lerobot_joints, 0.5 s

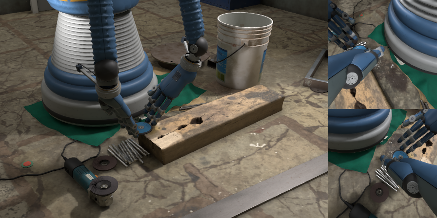R joints 74 -7 -10 60 -141 29 53, 499 -290 158, -8 -47 -88, -22 87 -45, 45, tips 93 165 118, 47 229 154, 8 244 163, -31 231 155. L joints 70 -21 -19 57 -129 36 65, 451 151 153, -21 45 -87, 18 89 41, 45, tips 93 -165 118, 47 -229 154, 8 -244 163, -30 -232 154. Torso joints 19. Camera 1627 -858 976, -68 54 -49, 61 79 1
{"right_j1.pos": 73.9, "right_j2.pos": -6.6, "right_j3.pos": -10.2, "right_j4.pos": 60.5, "right_j5.pos": -141.1, "right_j6.pos": 28.8, "right_j7.pos": 53.4, "right_grip.pos": 30, "right_thumb_x.pos": 92.5, "right_thumb_y.pos": 165.4, "right_thumb_z.pos": 118.4, "right_index_x.pos": 46.9, "right_index_y.pos": 229.0, "right_index_z.pos": 154.1, "right_middle_x.pos": 7.9, "right_middle_y.pos": 244.3, "right_middle_z.pos": 163.4, "right_ring_x.pos": -30.8, "right_ring_y.pos": 231.4, "right_ring_z.pos": 155.2, "left_j1.pos": 69.9, "left_j2.pos": -20.5, "left_j3.pos": -18.9, "left_j4.pos": 57.0, "left_j5.pos": -129.5, "left_j6.pos": 36.0, "left_j7.pos": 64.7, "left_grip.pos": 29, "left_thumb_x.pos": 92.7, "left_thumb_y.pos": -165.5, "left_thumb_z.pos": 118.2, "left_index_x.pos": 46.9, "left_index_y.pos": -229.1, "left_index_z.pos": 153.9, "left_middle_x.pos": 7.8, "left_middle_y.pos": -244.3, "left_middle_z.pos": 163.3, "left_ring_x.pos": -30.5, "left_ring_y.pos": -232.2, "left_ring_z.pos": 153.7, "t1.pos": 18.7}

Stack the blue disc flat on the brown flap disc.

{"right_j1.pos": 74.5, "right_j2.pos": -6.3, "right_j3.pos": -11.5, "right_j4.pos": 61.3, "right_j5.pos": -137.9, "right_j6.pos": 29.6, "right_j7.pos": 50.5, "right_grip.pos": 31, "right_thumb_x.pos": 92.2, "right_thumb_y.pos": 165.2, "right_thumb_z.pos": 118.2, "right_index_x.pos": 47.0, "right_index_y.pos": 229.1, "right_index_z.pos": 154.0, "right_middle_x.pos": 6.6, "right_middle_y.pos": 252.4, "right_middle_z.pos": 152.8, "right_ring_x.pos": -30.6, "right_ring_y.pos": 231.0, "right_ring_z.pos": 154.8, "left_j1.pos": 71.1, "left_j2.pos": -19.7, "left_j3.pos": -17.8, "left_j4.pos": 58.9, "left_j5.pos": -129.0, "left_j6.pos": 35.6, "left_j7.pos": 62.4, "left_grip.pos": 29, "left_thumb_x.pos": 92.3, "left_thumb_y.pos": -165.7, "left_thumb_z.pos": 118.1, "left_index_x.pos": 46.8, "left_index_y.pos": -229.1, "left_index_z.pos": 153.9, "left_middle_x.pos": 7.8, "left_middle_y.pos": -245.1, "left_middle_z.pos": 162.2, "left_ring_x.pos": -31.5, "left_ring_y.pos": -235.0, "left_ring_z.pos": 150.4, "t1.pos": 18.4}
